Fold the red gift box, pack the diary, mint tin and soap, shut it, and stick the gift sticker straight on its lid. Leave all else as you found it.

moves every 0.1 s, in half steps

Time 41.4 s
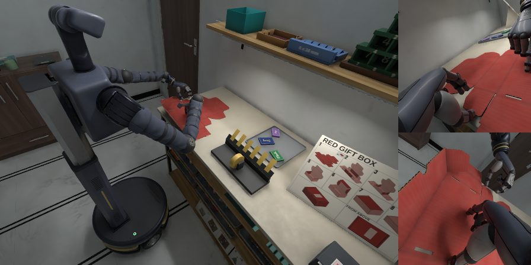C542 R490699506501600500461500592066t516492622i515602625m506543574r490540566l479539560e491665409 L481695563534586463409540509039t514482624i523428626m506428625r490460566l478461560e385644539

L505478495
Lt505497500
Lt501497500
Lt498497500
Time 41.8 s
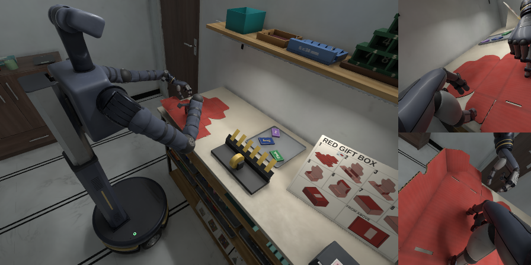C542 R490699506501600500461500592066t516492622i515602625m506543574r490540566l479539560e491665409 L482692563534586463409540509038t518481624i523428626m506428625r490460566l478461560e384644539

hold
hold
hold
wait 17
L503506506513500508500e490488512
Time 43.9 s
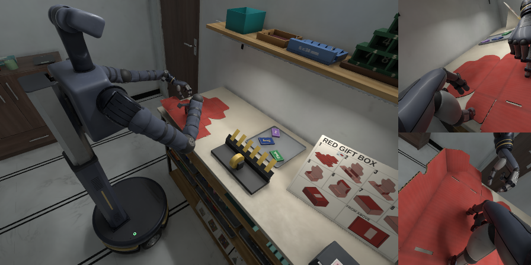C542 R490699506501600500461500592066t516492622i515602625m506543574r490540566l479539560e491665409 L482692563535586463409540508036t515479624i523428626m506428625r490460566l478461560e384644539

L503512510529500518500
L503520508536500523500
L502524502535500521500
L504524497533500519500
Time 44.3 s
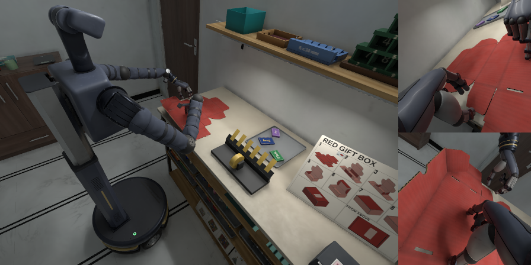C542 R490699506501600500461500592066t516492622i515602625m506543574r490540566l479539560e491665409 L482696564522596484404524516036t515479624i523428626m506428625r490460566l478461560e381640543

L505520495529500516500
L510512488518500510500
L510508486507500505500
L509508491
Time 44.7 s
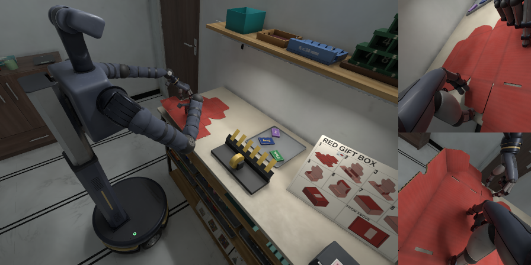C542 R490699506501600500461500592066t516492622i515602625m506543574r490540566l479539560e491665409 L483698563514599498403514519036t514479624i523428626m506428625r490460566l478461560e381637544

Rt500501500 L505506495498500500500
Rt501500500
Lt502498500
Lt503498500
hold
hold
Lt503497500
hold
Lt504497500
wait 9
Lt504498500
hold
Rt500506503i502488503 L502506500
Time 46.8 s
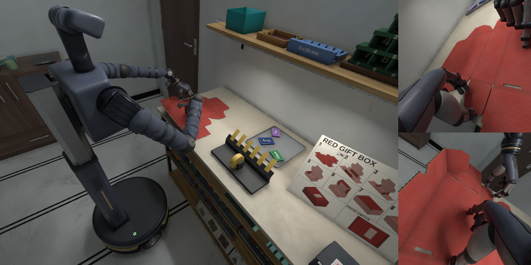C542 R490699506501600500461500592066t516491622i515602625m506543574r490540566l479539560e491665409 L483698563514599498403514519036t515479624i523428626m506428625r490460566l478461560e382637544

R502510498492506499500t500514501i500484500 L497502509
R502496500492512499500t499518493i500485497 L489494520498500498500
R518480495496512499500t499513493i499486496 L482490531496502484500
R536466487502510500500t499510485i500487485 L481488537491506467500t498501500
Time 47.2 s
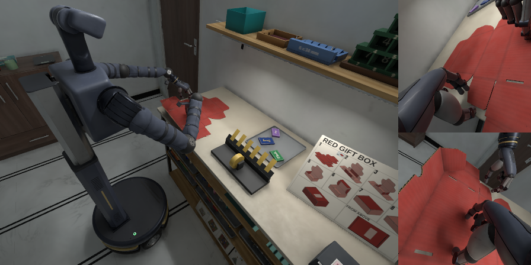C542 R491698506501600498467502594042t516509619i515587622m506543574r490540566l479539560e492665409 L481697566518598496404518519034t518477624i523428626m506428625r490460566l478461560e379638544

R561472475509508503500t500505490i501489485 L480490539489508455500t497502500
R584496463513508504500t500505491i501494490 L481490537489508453500
R599512457515510504500t501504496i501498496 L486506530492506463500
R601516457515510504500t500507499i500496500m500500499r500500499l500500499 L495520519494504475500
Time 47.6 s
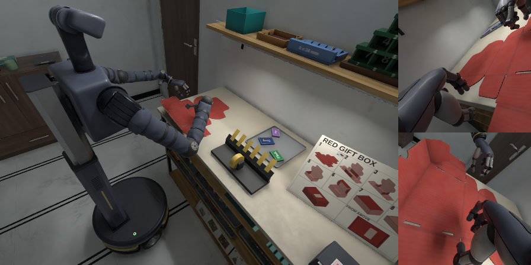C542 R508695500498600507473493596030t516515607i516577608m506543574r490540566l479539560e495663400 L478695574546588488415547522036t516479624i523428626m506428625r490460566l478461560e377647540

R582526464513508504500t500501499i500500499m501500500r499500500l501500500 L497520509496502486500
R557538473509506503500t500500499i500500499l500500501 L498508502499500494500
R528538486r500500501l500500501 L498502500
R510524497
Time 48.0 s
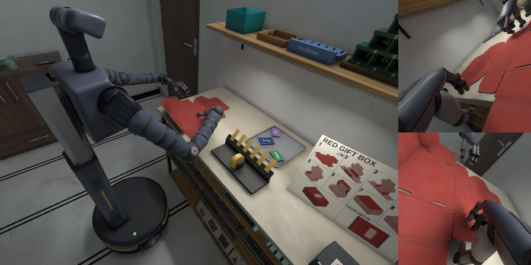C542 R520701494496599513477487597027t516517607i516576607m507543574r490540566l479539560e495664395 L479698575551585486418553522036t516479624i523428626m506428625r490460566l478461560e380649538

R495512509m499500500
R490506516
R487502520
R484502527
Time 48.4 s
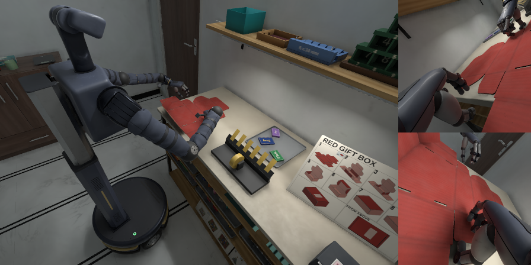C542 R519703496497599513477487597027t516518606i516576607m506543574r490540566l479539560e495664397 L478698575551585487418553522036t516479624i523428626m506428625r490460566l478461560e380649538

R478502532
R480502531
R485502520
R493502509502500500500
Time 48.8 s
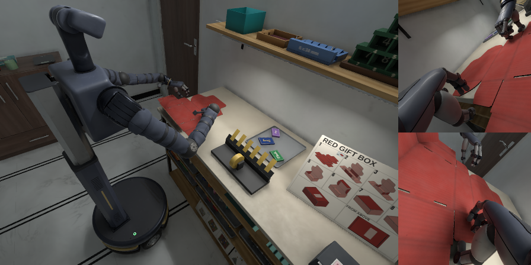C542 R516703502497599513477487597027t516518606i516576607m506543574r490540566l479539560e494664402 L478698575551585487418553522036t516479624i523428626m506428625r490460566l478461560e380649538

Rt500499500
hold
hold
R492480499500496500500
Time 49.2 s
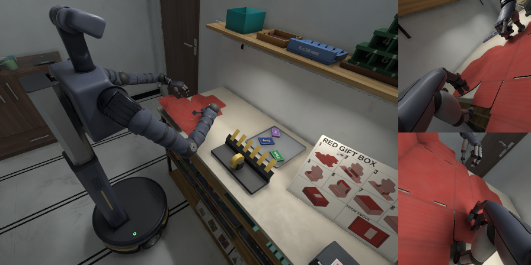C542 R515703503497599513477487596028t516517606i516576607m506543574r490540566l479539560e493665402 L478698575551585487418553522036t516479624i523428626m506428625r490460566l478461560e380649538

R480458499500494500500t501500500
R451450513497492494500
R419456528492492489500
R395466542490492485500
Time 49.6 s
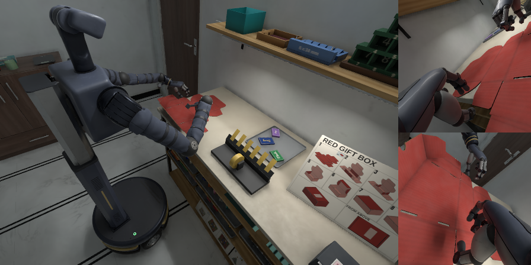C542 R503693506502600510471491595028t517517606i516576607m506543574r490540566l479539560e494664404 L478698575551585487418553522036t516479624i523428626m506428625r490460566l478461560e380649538

R386478547489492483500
R384482550487492482500t499500500
R391484544487492484500
R431488526492494489500
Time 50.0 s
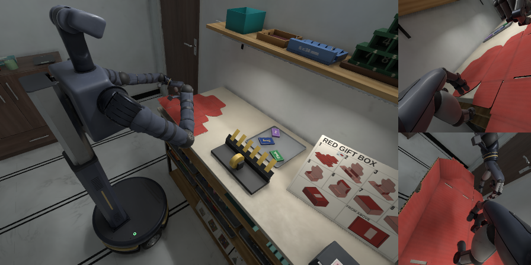C542 R480689516514599502465503594028t516517606i516576607m506543574r490540566l479539560e490664417 L478698575551585486418553522036t516479624i523428626m506428625r490460566l478461560e380649538

R475496508
hold
hold
hold
